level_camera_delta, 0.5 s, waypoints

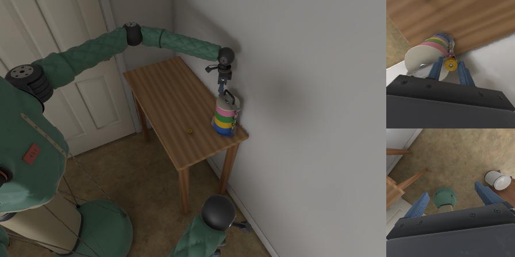R 76 803 205, 0 100 0, 6 0 -100, 110. L 175 877 1002, 0 100 0, 16 0 99, 37. Base. Camera 1129, 1 78 63, 100 -2 0

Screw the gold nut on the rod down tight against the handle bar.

R500500500 L500481501500462500500 B500500500
